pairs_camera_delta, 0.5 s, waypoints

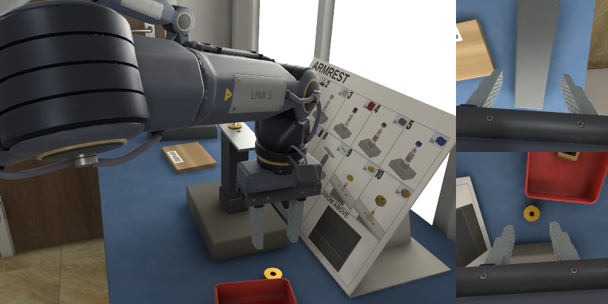R 71 125 635, 0 91 42, -95 12 -28, 46. L -128 -131 1169, 0 91 42, -13 -41 90, 76. Base. Camera 467, 0 -91 -42

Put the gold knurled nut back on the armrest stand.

R: position x=+0 y=+68 z=+32 rotation rx=+0.0 ry=-0.1 rz=+0.0 | L: position x=+0 y=+0 z=+0 | base forward=+0 left=+0 turn_left=+0.0
